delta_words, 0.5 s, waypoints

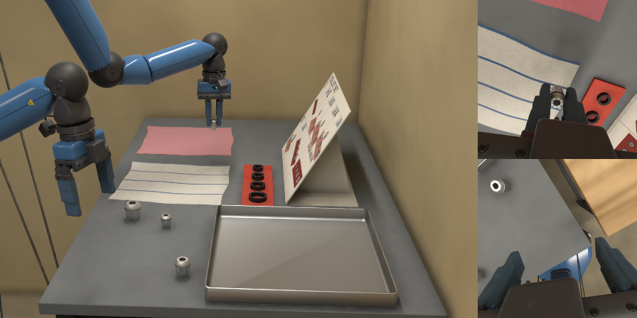R -272 498 1070, 13 99 -2, -42 4 -91, 94. L -66 562 1755, -1 100 0, 99 1 12, 19. Base. Camera 711, 1 36 93, 100 -1 0

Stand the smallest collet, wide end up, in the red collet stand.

R right 0 L right 134 up 35 near 50 cw 3 close 10 B500500500
